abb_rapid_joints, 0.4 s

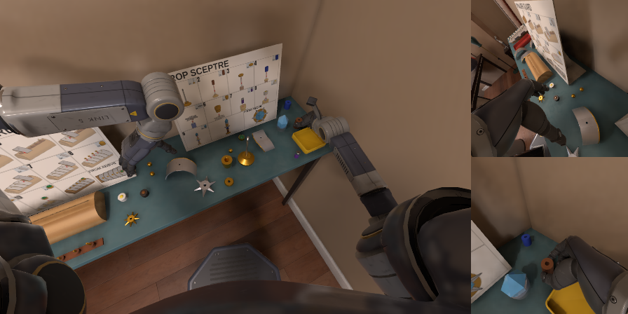R joints 68 40 -76 81 21 -44 76, 611 -342 832, 46 41 -79, 66 -76 -1, 12, tips 15 27 124, 16 64 125, 7 44 68, -10 40 60, -21 40 55. L joints 31 100 -99 105 -91 110 -6, 410 190 973, 11 -7 -99, 17 -98 9, 96, tips 15 12 123, 21 -106 124, 4 -106 125, -13 -107 122, -28 -104 102. Torso joints 573. Base. Camera 102 -9 1420, 53 -7 -85, -12 -99 0
T_ROB_R: MoveAbsJ [67.7,40.3,-76.2,81.4,21.3,-44.0,75.9], vmax, fine, tool0;
T_ROB_R: g_MoveTo 12.1;
T_ROB_R: Set_thumb [15.3,27.0,124.1];
T_ROB_R: Set_index [15.8,64.3,125.0];
T_ROB_R: Set_middle [6.5,43.8,68.1];
T_ROB_R: Set_ring [-9.7,40.0,60.3];
T_ROB_R: Set_little [-21.0,39.7,54.5];
T_ROB_L: MoveAbsJ [30.8,100.3,-99.1,105.4,-90.8,109.6,-5.6], vmax, fine, tool0;
T_ROB_L: g_MoveTo 96.0;
T_ROB_L: Set_thumb [15.0,12.0,123.1];
T_ROB_L: Set_index [21.1,-105.7,124.2];
T_ROB_L: Set_middle [4.0,-106.2,125.3];
T_ROB_L: Set_ring [-12.5,-106.9,121.6];
T_ROB_L: Set_little [-28.1,-104.4,102.2];
Set_torso [573.4];
Set_base [0.0,0.0,0.0];

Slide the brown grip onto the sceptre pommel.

T_ROB_R: MoveAbsJ [72.4,43.0,-78.4,89.6,27.1,-48.5,72.4], vmax, fine, tool0;
T_ROB_R: g_MoveTo 0.0;
T_ROB_R: Set_thumb [16.4,41.4,120.3];
T_ROB_R: Set_index [17.3,51.9,121.0];
T_ROB_R: Set_middle [6.5,43.9,64.6];
T_ROB_R: Set_ring [-9.7,40.5,57.7];
T_ROB_R: Set_little [-21.2,40.9,51.6];
T_ROB_L: MoveAbsJ [30.8,100.3,-99.1,105.5,-90.8,109.6,-5.5], vmax, fine, tool0;
Set_base [0.1,0.0,0.0];
